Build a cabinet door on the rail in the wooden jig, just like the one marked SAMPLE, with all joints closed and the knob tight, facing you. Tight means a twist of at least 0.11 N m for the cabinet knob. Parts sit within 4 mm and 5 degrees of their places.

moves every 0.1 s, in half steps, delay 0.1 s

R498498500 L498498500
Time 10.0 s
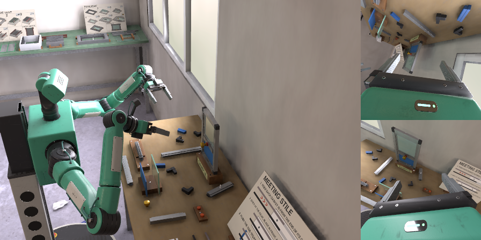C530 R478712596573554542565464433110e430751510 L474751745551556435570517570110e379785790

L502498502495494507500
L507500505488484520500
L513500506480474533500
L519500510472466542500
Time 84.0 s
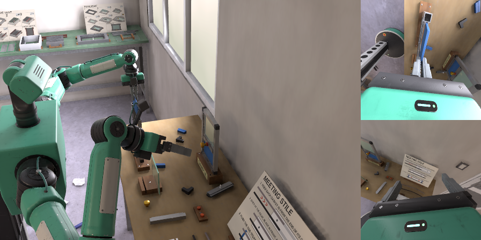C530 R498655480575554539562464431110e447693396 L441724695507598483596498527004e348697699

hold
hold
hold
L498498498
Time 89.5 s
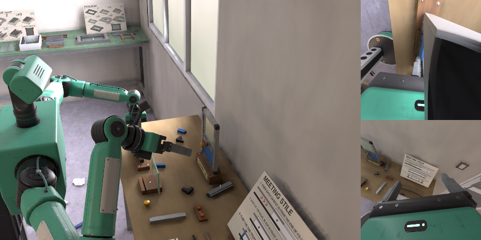C530 R498655480575554539562464431110e447693396 L441780696506598483596499526004e346706698

hold
hold
L500500500499500504500
L498500500497500507500
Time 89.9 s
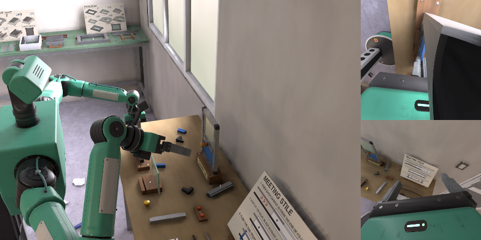C530 R498655480575554539562464431110e447693396 L441780695508598484596497526004e345705698

L498500500499500508500
hold
L496498497500502498500
L496498499501502494500
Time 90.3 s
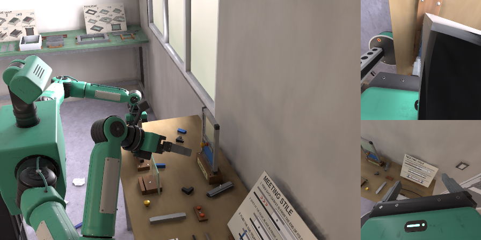C530 R498655480575554539562464431110e447693396 L441780695504598483596501527004e347707698

L496498499501500494500
L498500498
L500504498500500502500
L502508500
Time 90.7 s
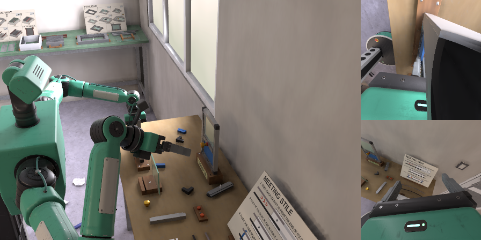C530 R498655480575554539562464431110e447693396 L441780695507598483596498526004e346706698

L500508500498500502500
L500504500
L498502500
hold
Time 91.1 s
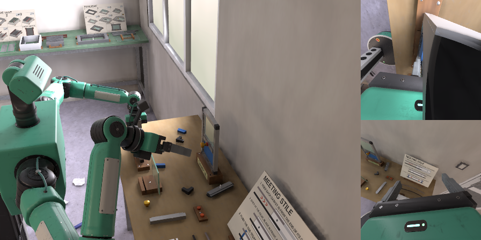C530 R498655480575554539562464431110e447693396 L441782695505598483596499526004e347707698

hold
L498500500
L498498500498500500517
hold
hold
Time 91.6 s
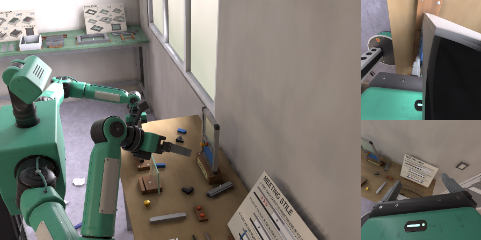C530 R498655480575554539562464431110e447693396 L441782696505598482596500526017e347707698

hold
L498492498
L498474498
L498452500500500498503
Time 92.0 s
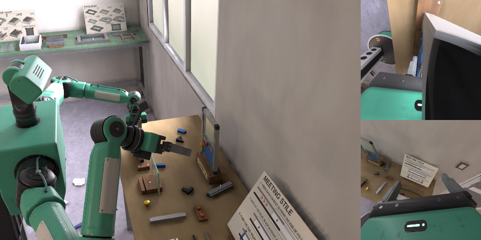C530 R498655480575554539562464431110e447693396 L441781695505598482596500526021e347707698

L498436500
L498430498500500500505
L498428498
L498428498
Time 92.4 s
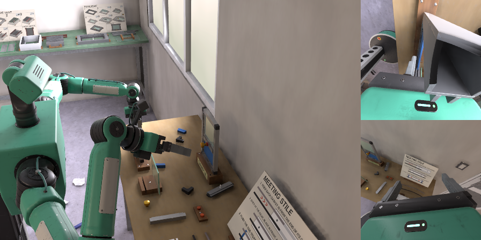C530 R498655480575554539562464431110e447693396 L441768696506598482596499527026e345703698

L498428498
L498428500500500500503
L498426500
L498426498
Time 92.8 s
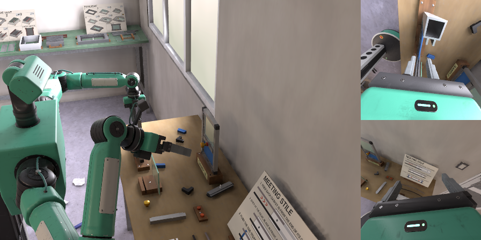C530 R498655480575554539562464431110e447693396 L441753696506598482596499526029e345700699

L498426498e512492502
L498430498500500500503e512492502
L498438500
L498450500
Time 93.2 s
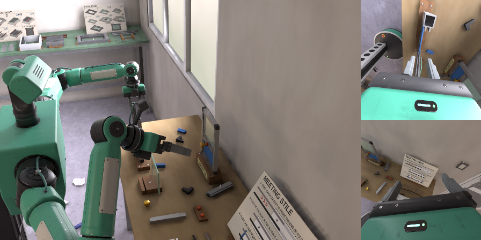C530 R498655480575554539562464431110e447693396 L441738696506598483596499527032e345698699

L498470500
hold
L498498498
hold
hold
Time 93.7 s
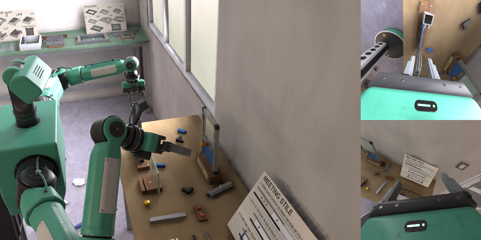C530 R498655480575554539562464431110e447693396 L441733696506598482596499527032e346698699

hold
L498500498
L507506497498502500500
L522520492498506498500
L539538485499510496500e530516502
L555554476499512492500e547522501
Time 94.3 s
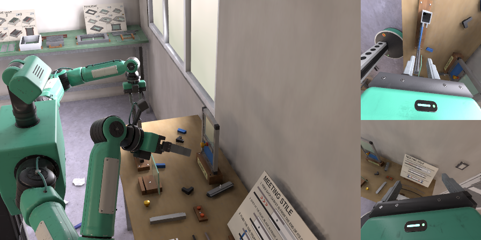C530 R498655480575554539562464431110e447693396 L443735695506598481597498525032e348699699

L571564467500516490500e557530498
L586578455500522490500e572538495
L600586445503526486500e587534492
L608594433505530485500e594532487
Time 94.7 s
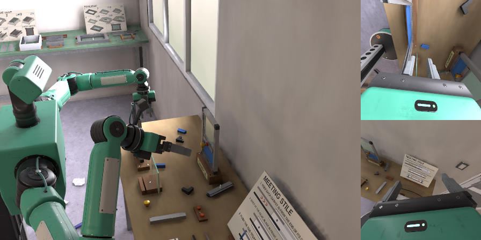C530 R498655480575554539562464431110e447693396 L458749689510597480599493513032e360705699

L615596420509534483500e603528481
L618594410513540482500e611522474
L620590402518544481500e620516465
L616584400520548479500e622508458
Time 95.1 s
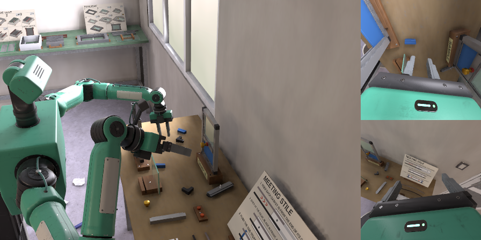C530 R498655480575554539562464431110e447693396 L482769673515597482598482488032e381711695

L613576395524552478500e621500449
L607564398529554477500e616490444
L600552401531556475500e615480438
L594540410533558476500e606474434
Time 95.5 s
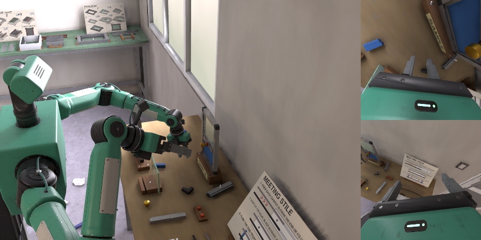C530 R498655480575554539562464431110e446693396 L506786651524597491583475451032e406711685

L586528418535558476500e598470431
L579518427535556476500e590466429
L571508436533554478500e576464433
L562500449530550481500e565468437
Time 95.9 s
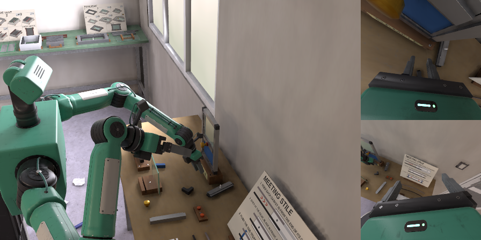C530 R498655480575554539562464431110e447693396 L524793634539592501551480417032e426704671

L552494459528544483500e553468443
L543492467523536486500e542472451
L533488476518528489500e532482461
L522492482514520492500e522486470
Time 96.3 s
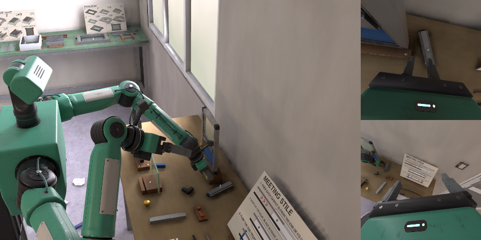C530 R498655479575554539562464431110e447693396 L536793624551586505520494402032e437697660

L512492490509512494500
hold
hold
hold
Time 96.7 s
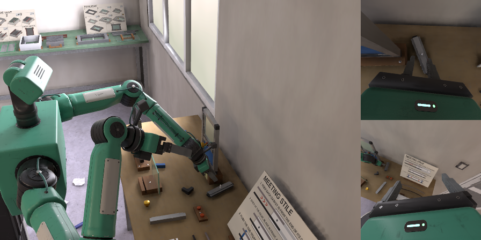C530 R498655479575554539562464431110e447693396 L540792621555584506510500400032e440695656

hold
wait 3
L495500503
hold
hold
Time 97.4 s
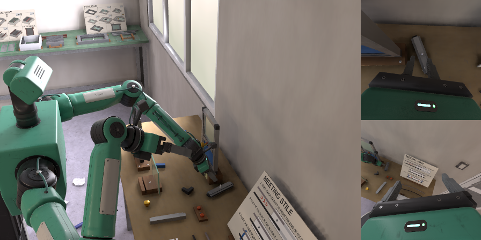C530 R498655479575554539562464431110e447693396 L540792622555584506510500400032e440695656

hold
L507514497
L517530495500502502500
L521540494
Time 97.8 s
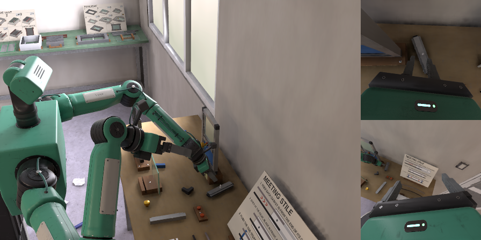C530 R498655480575554539562464431110e447693396 L540793622555584506510500401032e440696656

L523536496
L518532499
L516526501
L512520502e509524475
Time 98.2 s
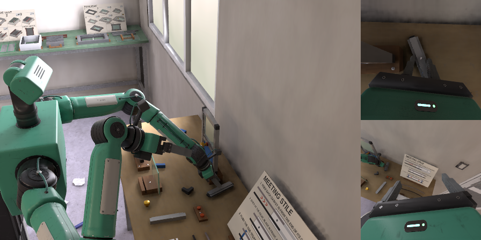C530 R498655479575554539562464431110e447693396 L545801621554584505509500400032e443704649

L508518501e508522477
L504508503e503512486
Le501508492
hold
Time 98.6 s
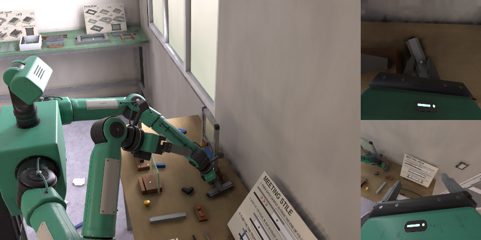C530 R498655479575554539562464431110e447693396 L548805621554584505509500400032e445708646

hold
L498498502498500500468
hold
hold
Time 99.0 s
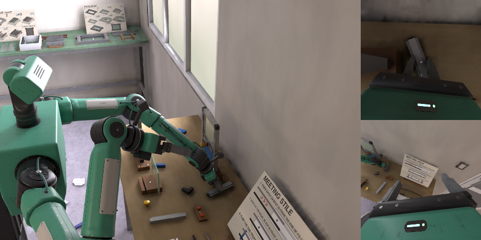C530 R498655479575554539562464431110e446693396 L548805621554584504509499400026e445708646

L496498499
L496494499
L496476499
L498452502
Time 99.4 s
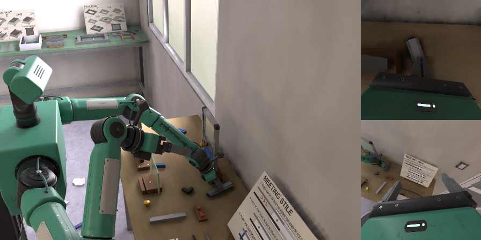C530 R498655480575554539562464431110e446693396 L548805621554584504509499400004e444708646

L496442501
L495448503e500468510
L496468501
L498486500
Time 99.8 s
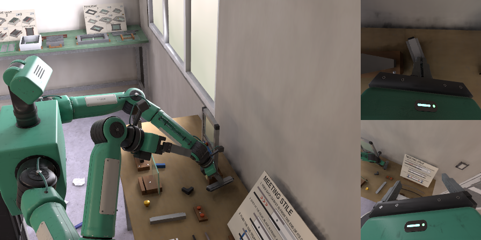C530 R498655480575554539562464431110e447693396 L548796621554584504509499400004e444701650

hold
hold
L486474499
L474450495
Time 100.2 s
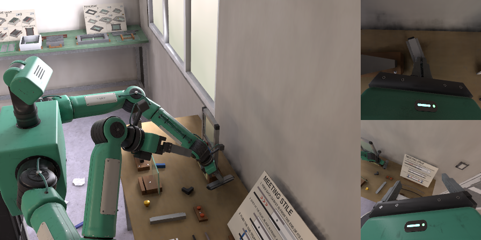C530 R498655479575554539562464431110e447694396 L548794621554584504509499400004e444700650

L463424493e484442532
L456412488e480434533
L454402487e476428532
L452402487e474432530
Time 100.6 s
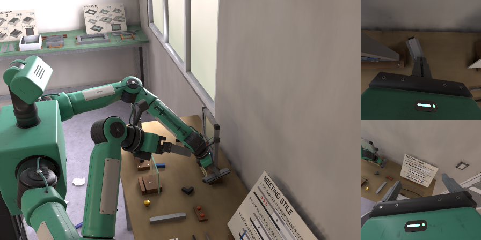C530 R498655480575554539562464431110e446693396 L542781619554584504509499400004e440688656

L452402487e470436529
L452400487e469434525
L451402489
L451402489
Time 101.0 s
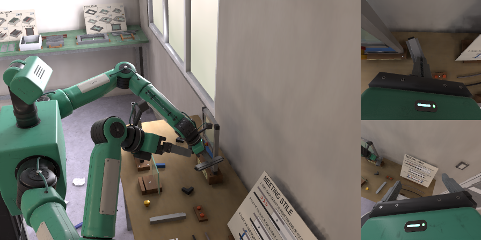C530 R498655480575554539562464431110e447693396 L532761616554584504509499400004e433674663

L452406487
L456410488e469448513
L463424491e474454507
L472446495
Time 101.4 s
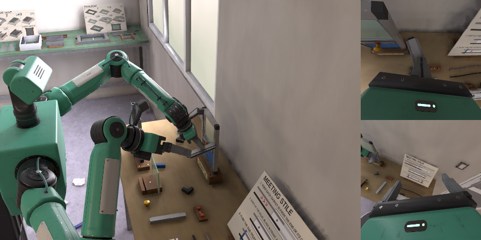C530 R498655480575554539562464431110e447693396 L523741614554584504509499400004e425662668

L484470497
hold
hold
hold
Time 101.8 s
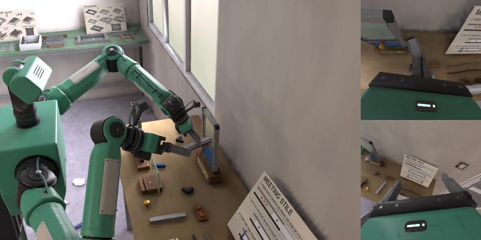C530 R498655479575554539562464431110e447693396 L519734613554584505509500400004e423658669

hold
B497505500
B492515500
B486527500
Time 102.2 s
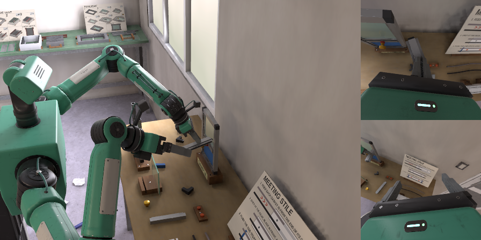C530 R498655480575554539562464431110e446693397 L519734613554584505509500400004e422658669

B481536500
B476545501
B472552501
B470557500
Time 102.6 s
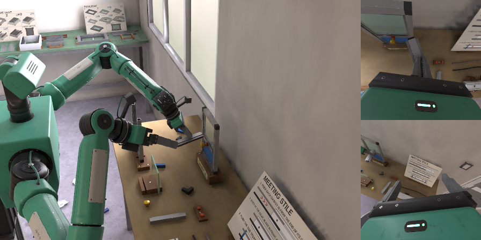C530 R486655492575554539562464431110e436693409 L508734625554584505509500400004e410658682

B469558500
B468559501
B469558501
B472554500
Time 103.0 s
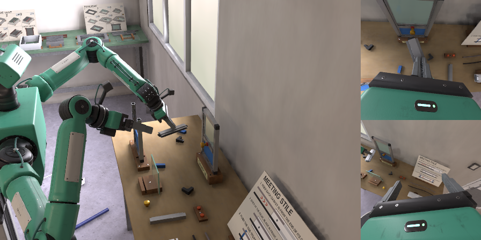C530 R468655512575554539562464431110e416693428 L489734645554584505509500400004e392658701

B475547500
B479540501
B484530501
B490519500
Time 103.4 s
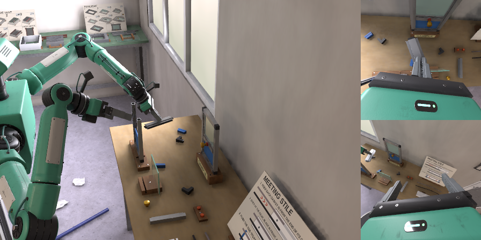C530 R451655529575554539562463431110e401693445 L472734663554584504509499400004e376658717

hold
hold
hold
hold
